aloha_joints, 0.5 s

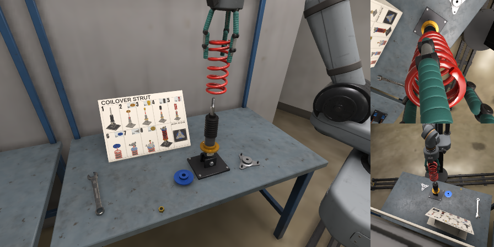R joints 10 -12 21 54 -45 126 -6, 588 -9 505, 6 0 -100, -58 -81 -4, 79. Torso joints 797. Base. Camera 156 536 646, 64 -57 -52, -67 -74 0
[0.166, -0.217, 0.374, 0.946, -0.777, 2.194, -0.105, 0.61, 0.797, 0.000, 0.000, 0.000]

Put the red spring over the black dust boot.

[0.185, -0.251, 0.324, 1.162, -0.621, 1.928, 0.061, 0.54, 0.797, 0.000, 0.000, 0.000]
